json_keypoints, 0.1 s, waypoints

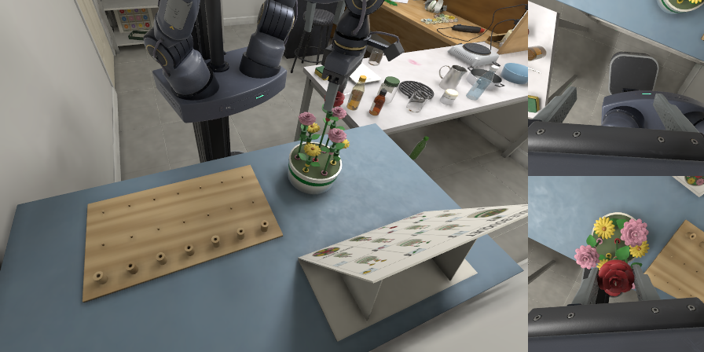R 540 9 289, 0 2 -100, 34 -94 -2, 45. L 297 193 351, 0 0 -100, 0 -100 0, 110. Camera 863 -456 632, -49 41 -76, 59 81 6
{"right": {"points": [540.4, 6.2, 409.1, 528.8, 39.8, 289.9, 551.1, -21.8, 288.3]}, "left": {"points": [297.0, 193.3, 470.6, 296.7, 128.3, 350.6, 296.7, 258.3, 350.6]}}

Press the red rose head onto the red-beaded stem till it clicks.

{"right": {"points": [540.0, 6.5, 407.6, 527.0, 44.5, 289.0, 551.4, -22.6, 286.4]}, "left": {"points": [296.6, 193.5, 470.4, 296.5, 128.6, 350.4, 296.5, 258.6, 350.5]}}
